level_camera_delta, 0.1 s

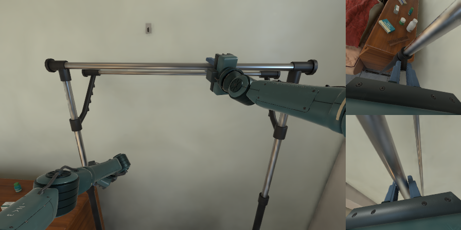R 124 49 604, -24 -20 95, -3 98 20, 25. L -351 564 626, -69 67 27, 9 -29 95, 15. Camera 1462, 0 36 93, 100 0 0

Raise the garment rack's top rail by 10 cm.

R500460498502500503475 L499503499501500499494
